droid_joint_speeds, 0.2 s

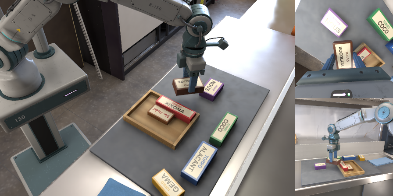R joints -36 43 13 73 -11 65 -10, 509 421 100, 1 -1 -100, 87 -50 1, 56. Torso joints 543. Camera 911 -83 680, -54 44 -72, 64 77 -1

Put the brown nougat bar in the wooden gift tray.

[0.57, -0.08, 0.26, 0.20, -0.19, -0.06, -1.53, 0.58, 0.000]
